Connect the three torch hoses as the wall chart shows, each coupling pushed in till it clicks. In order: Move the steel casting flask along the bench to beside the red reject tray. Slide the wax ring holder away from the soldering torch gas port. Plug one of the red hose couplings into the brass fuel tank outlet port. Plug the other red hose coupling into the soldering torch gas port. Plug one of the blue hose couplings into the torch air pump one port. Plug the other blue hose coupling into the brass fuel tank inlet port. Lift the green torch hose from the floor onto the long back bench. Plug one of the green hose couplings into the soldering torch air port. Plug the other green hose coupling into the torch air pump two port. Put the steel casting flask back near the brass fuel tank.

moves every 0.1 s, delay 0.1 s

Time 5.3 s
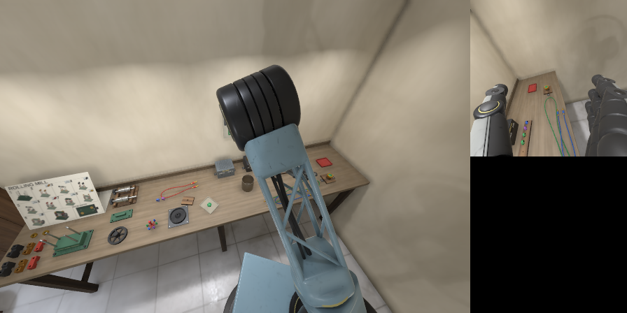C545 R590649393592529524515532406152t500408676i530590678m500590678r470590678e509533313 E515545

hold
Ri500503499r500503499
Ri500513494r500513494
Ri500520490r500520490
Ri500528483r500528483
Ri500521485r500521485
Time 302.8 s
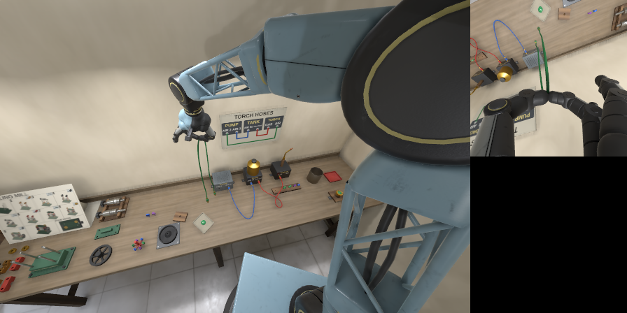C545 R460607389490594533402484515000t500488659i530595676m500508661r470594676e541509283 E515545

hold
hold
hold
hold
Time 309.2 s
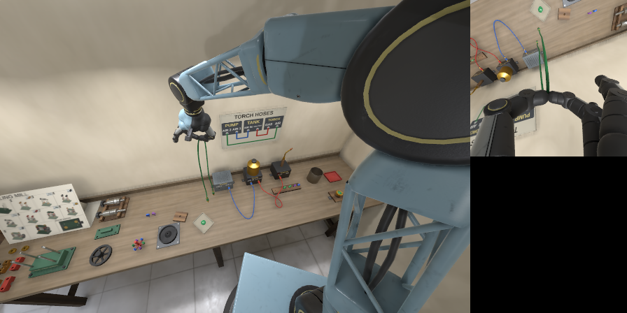C545 R460607389490594533402484515000t500488659i530595676m500508661r470594676e541509283 E515545

hold
hold
hold
hold
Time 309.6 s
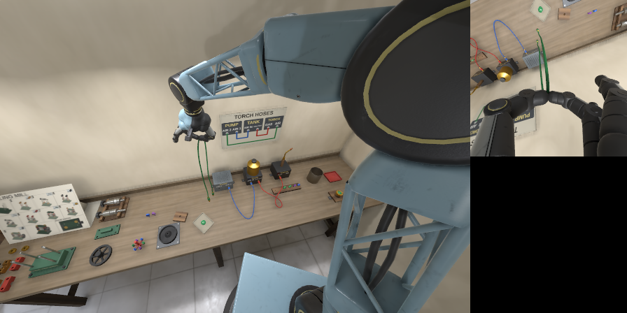C545 R460607389490594533402484515000t500488659i530595676m500508661r470594676e541509283 E515545

hold
hold
R501505500
R502510500
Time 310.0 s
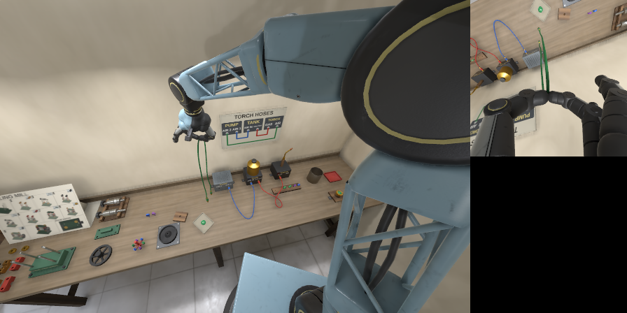C545 R460607389490594533402484515000t500488659i530595676m500508661r470594676e541509284 E515545

R503517499
R504521499
R505526498499500500500
R508531498
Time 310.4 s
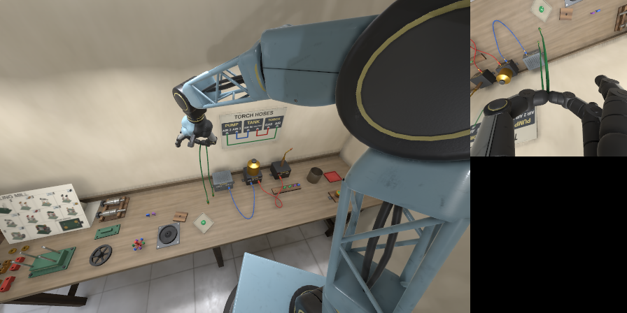C544 R462617388490594532402484515000t500488659i530595676m500508661r470594676e541510286 E515545

R512535497498501501500
R516537496
R519538494498500501500
R522537493497500501500
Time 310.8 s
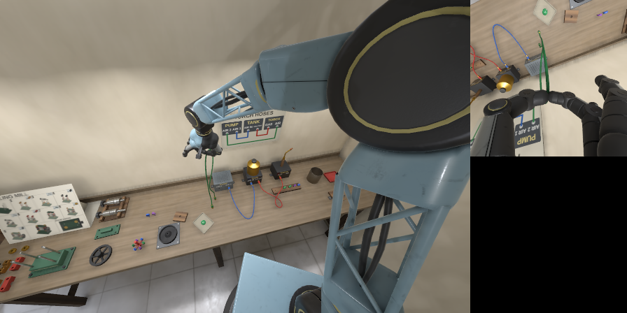C545 R467631387489595531403484517000t500488659i530595676m500508661r470594676e541511288 E515545

R525535493496501501500
R528533491496501501500
R531530490496501501500
R533527489497501501500
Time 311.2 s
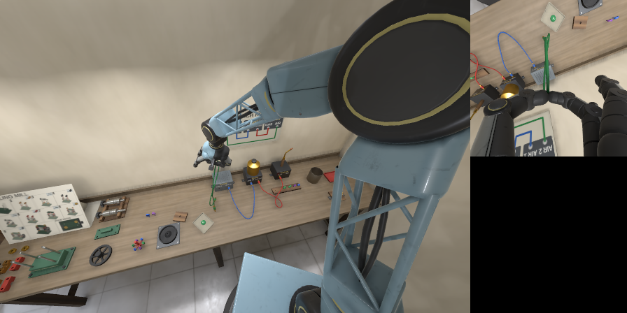C545 R478646384488596526403483518000t500488659i530595676m500508661r470594676e543512292 E515545

R536524489497501502500
R538521489496500501500
R539518488496500501500
R539517487496501501500
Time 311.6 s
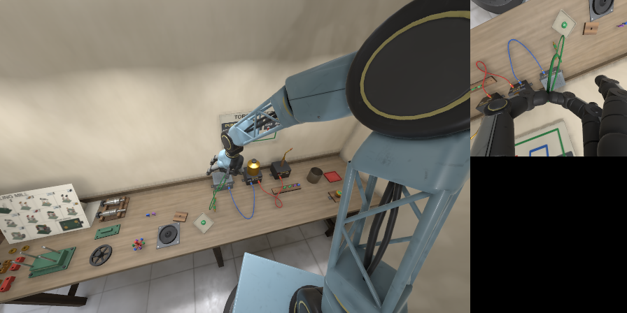C544 R493656379486597521404482520000t500488659i530595676m500508661r470594676e549512293 E515545

R539515487496501501500
R540515488496501501500
R540515488497501501500
R540516487497501501500
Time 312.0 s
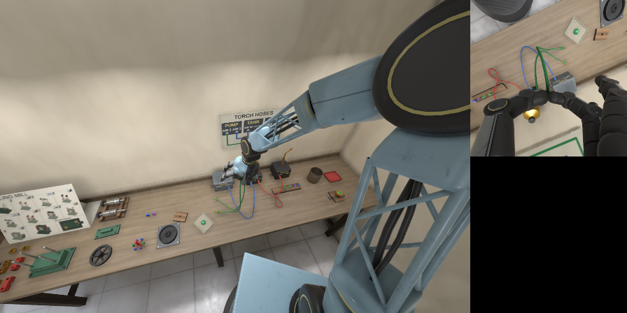C545 R510663373485597516404481522000t500488659i530595676m500508661r470594676e557511292 E515545

R539515487496500500500
R539516488496500500500
R539518489496501501500
R538520489496501501500
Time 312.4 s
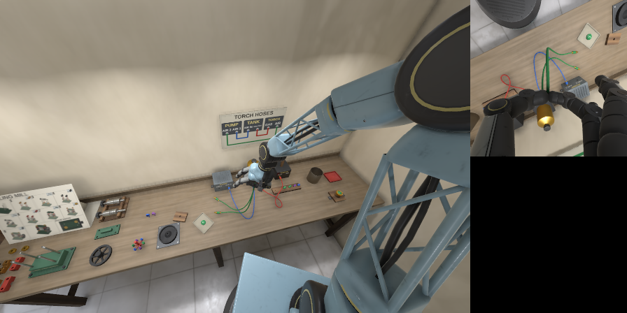C545 R527670368484598512405481524000t500488659i530595676m500508661r470594676e565512292 E515545

R536523490496501501500
R534526492497501500500
R533529493497501500500
R531531493496501500500
